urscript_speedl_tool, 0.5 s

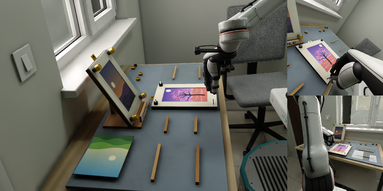R 220 522 1005, -1 100 -1, -8 1 100, 6, tips 21 51 177, 34 80 179, 9 77 178, -15 61 79, -31 59 72. Base. Camera 632, -5 47 88, 99 10 0

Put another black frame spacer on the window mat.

speedl(in_tool([0.000, -0.001, 0.006, 0.00, 0.00, 0.00]), a=5)
rq_move(255)
set_thumb([0.000, 0.000, 0.000])
set_index([0.000, 0.000, 0.000])
set_middle([0.000, 0.000, 0.000])
set_ring([0.000, 0.000, 0.000])
set_little([0.000, 0.000, 0.000])
set_base([0.000, 0.000, 0.000])
